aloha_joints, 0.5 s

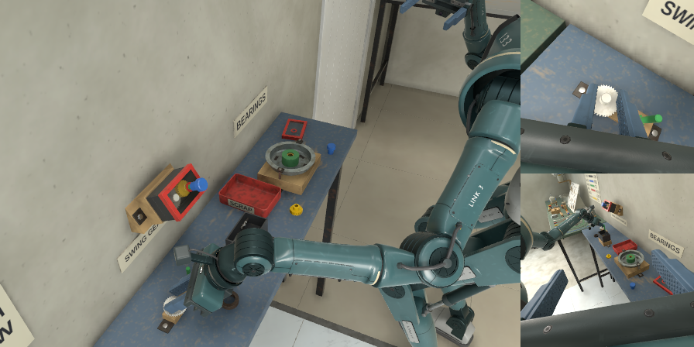R joints 41 33 -11 137 -84 73 -8, 329 -49 1146, 14 96 -25, 99 -13 8, 110. L joints -5 53 39 70 -131 56 -7, 392 766 843, 60 39 -70, 56 -83 1, 26. Torso joints 351. Camera -31 1033 1530, 49 -60 -64, -78 -63 0
[-0.093, 0.917, 0.676, 1.218, -2.284, 0.972, -0.124, 0.24, 0.722, 0.581, -0.187, 2.396, -1.459, 1.272, -0.148, 1.00, 0.351]

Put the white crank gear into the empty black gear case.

[-0.092, 0.917, 0.675, 1.218, -2.284, 0.973, -0.124, 0.00, 0.722, 0.581, -0.187, 2.396, -1.459, 1.272, -0.148, 1.00, 0.351]
